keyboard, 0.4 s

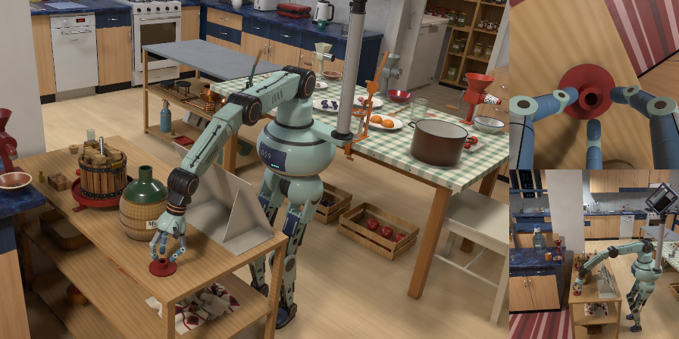R -209 969 1302, -20 96 -20, -95 -15 26, 43, tips 0 -30 146, 25 15 147, -25 14 146. Base. Camera 1021, 4 44 90, 100 -8 0

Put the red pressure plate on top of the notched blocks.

> a2 f25 e1 x13 thumb 0 8 0 index -7 -4 0 middle 6 -3 0
